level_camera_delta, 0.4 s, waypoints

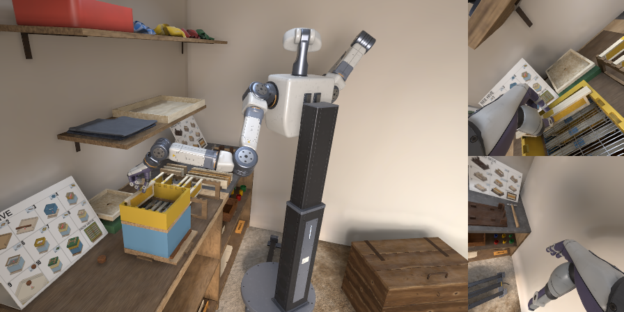R 535 373 1937, 0 100 0, -50 0 86, 96, tips 15 -12 123, 21 106 124, 4 106 125, -13 107 122, -28 104 102. L -359 577 1058, -2 100 -6, 96 1 -27, 2, tips 15 -35 125, 16 -59 126, 6 -45 64, -10 -43 57, -22 -42 52. Base. Camera 835, 2 36 93, 100 -5 0

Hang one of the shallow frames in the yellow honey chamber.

R500500500 L500503500497500501498t501492497i501508498m500500500r500500500l500500500 B500500500
